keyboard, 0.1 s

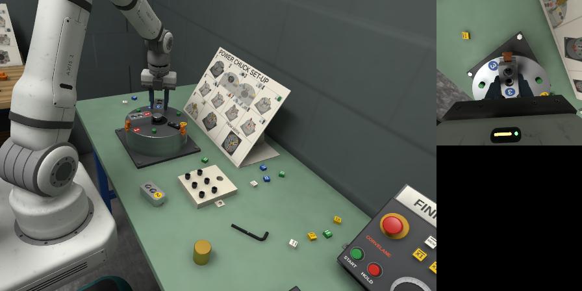R -149 496 910, 0 100 0, 100 0 5, 36. Base. Camera 1474, 7 58 81, 99 -12 0

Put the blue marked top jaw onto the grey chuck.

> f2 x36
